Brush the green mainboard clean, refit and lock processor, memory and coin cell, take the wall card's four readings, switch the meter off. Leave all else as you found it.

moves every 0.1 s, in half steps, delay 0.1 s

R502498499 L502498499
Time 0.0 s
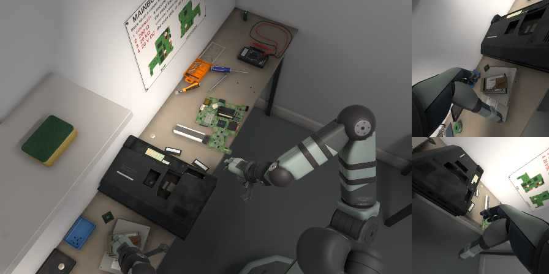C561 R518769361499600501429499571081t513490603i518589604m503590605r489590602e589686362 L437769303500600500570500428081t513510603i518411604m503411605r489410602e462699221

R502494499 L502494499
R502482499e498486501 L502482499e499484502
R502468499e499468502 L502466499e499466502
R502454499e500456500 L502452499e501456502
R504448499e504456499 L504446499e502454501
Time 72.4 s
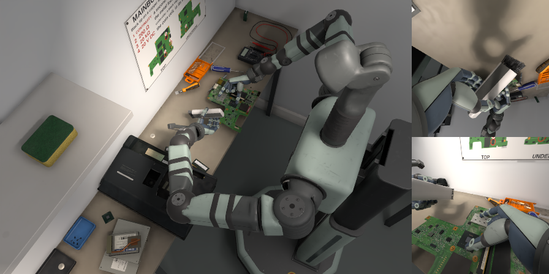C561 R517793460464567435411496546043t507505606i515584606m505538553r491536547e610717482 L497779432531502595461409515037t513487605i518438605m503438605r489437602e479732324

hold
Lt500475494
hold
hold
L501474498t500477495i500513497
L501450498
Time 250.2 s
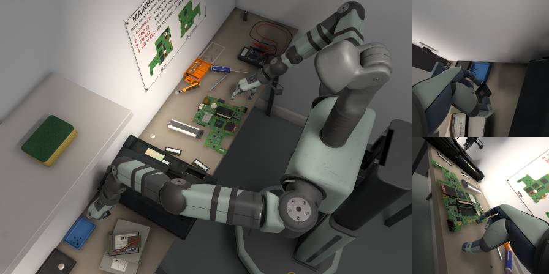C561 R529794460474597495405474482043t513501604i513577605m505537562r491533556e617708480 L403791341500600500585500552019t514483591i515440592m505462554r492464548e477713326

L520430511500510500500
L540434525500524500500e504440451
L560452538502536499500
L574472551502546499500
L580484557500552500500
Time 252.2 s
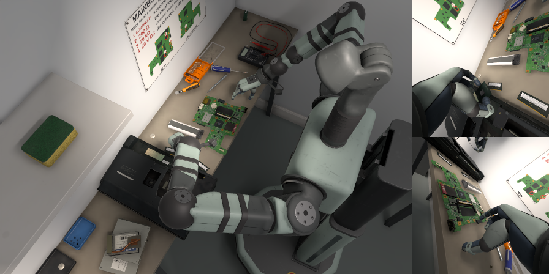C561 R529794460474596495405474482043t513501604i513577605m505537562r491533556e617708480 L475773393500600500548500412019t514483591i515440592m505462554r492464548e481690311

L572514559502548499500
L572518559500546500500
L568522561500544500500
L566528561499542498500
L561532558501540498500e505534567
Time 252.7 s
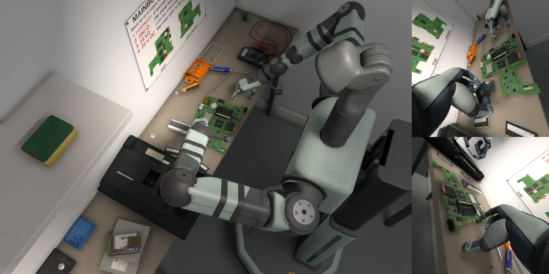C561 R529794461474596495405474482043t513501604i513577605m505537562r491533556e617708480 L494778409499600499507499400019t514483591i515440592m505462554r492464548e481694326

L559534557502538499500e510536568
L557536557502538499500e515538571
L557536557500536500500e522538575
L551540553500532500500
L545544544502528499500
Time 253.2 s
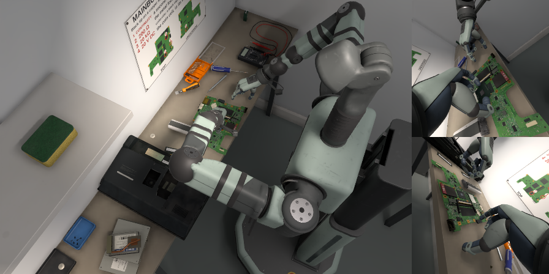C561 R529794461474596495405474482043t513501604i513577605m505537562r491533556e617708480 L509787425500600499471500404019t514483591i515440592m505462554r492464548e484702344

L528548526502518499500
L510546508
L501530498
hold
hold
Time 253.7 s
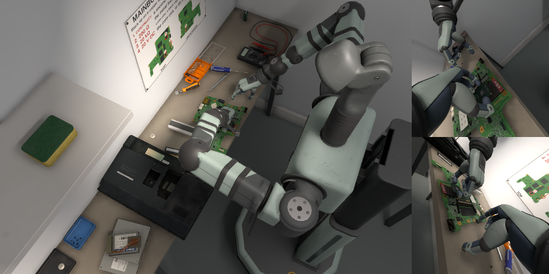C561 R529794461474596495405474482043t513501604i513577605m505537562r491533556e617708480 L515799432500600500458500409019t514483591i515440592m505462554r492464548e488711353

hold
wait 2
L499498496
hold
L499498498
hold
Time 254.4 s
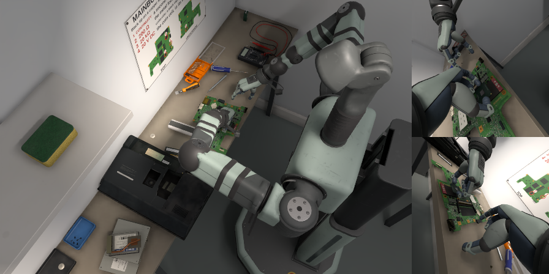C561 R529794461474596495405474482043t513501604i513577605m505537562r491533556e617708480 L515799432500600500459500409019t514483591i515440592m505462554r492464548e488711353

hold
L505502495501502502500
L511506493499502504500
L512508493
L511506493499500504500
L507504494
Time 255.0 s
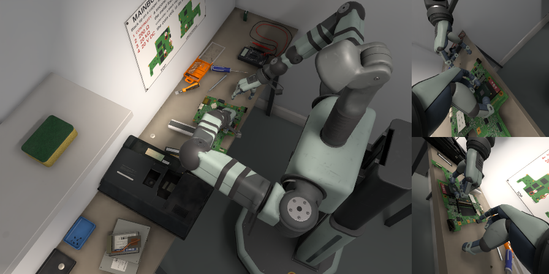C561 R529794461474596495405474482043t513501604i513577605m505537562r491533556e617708480 L517800431498600500458499409019t514483591i515440592m505462554r492464548e489711354

hold
hold
hold
L501504498502500499500
L501508498
hold
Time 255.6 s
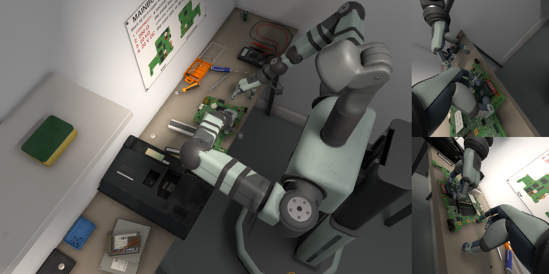C561 R529794461474596495405474482043t513501604i513577605m505537562r491533556e617708480 L517801430497600500458499409019t514483591i515440592m505462554r492464548e489711354

hold
hold
Lt500498499i500503499
Lt500501500i500501500
Li500499500
hold
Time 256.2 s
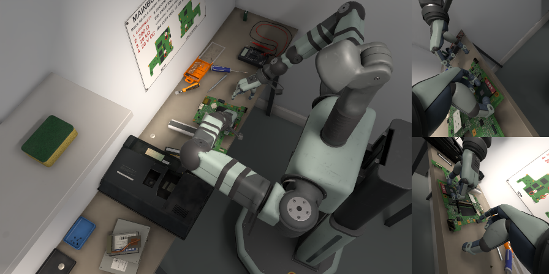C561 R529794461474596495405474482043t513501604i513577605m505537562r491533556e617708480 L517802430497600500458499409019t514483591i514440592m505462554r492464548e489712354

Lt500501500i500498500
Lt500502500i500498500
Lt499503500i499496500m500501504r500501503
Lm500501506r500501505
Lt500501500m500501506r500502505
Lm500500504r500501504
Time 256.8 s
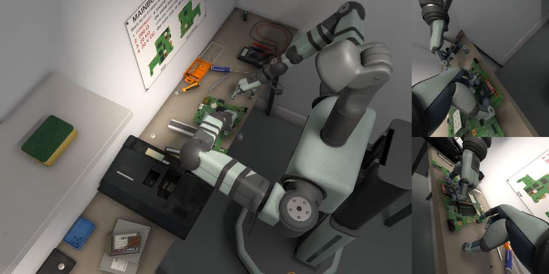C561 R529794461474596495405474482043t513501604i513577605m505537562r491533556e617708480 L517802430497600500458499409024t513486591i514436592m505463557r492465551e489712354

Lm500500503r500500503
Lt500499499
hold
hold
L501486498
L501474498
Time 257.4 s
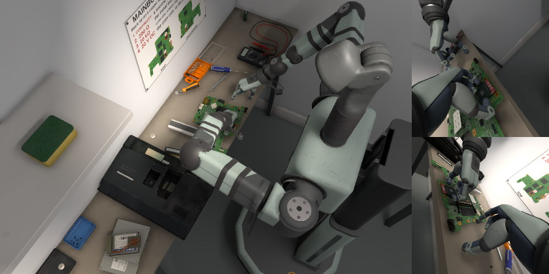C561 R529794461474596495405474482043t513501604i513577605m505537562r491533556e617708480 L517802430497600500458499409024t513486590i514436592m505464562r492466555e489712354

L501468498
L501472498
L501482498
hold
hold
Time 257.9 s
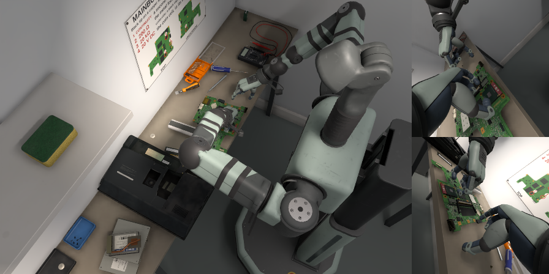C561 R529794461474596495405474482043t513501604i513577605m505537562r491533556e617708480 L518796430497600500458499409024t513486590i514436592m505464562r492466555e488707353

hold
L499502498499500498500t500497500i500504500
L499506498t501494500i501507500e498516499
L499510498t501491500i501510500
L499510498501500498500t501490500i501505500
L499510498i501505500
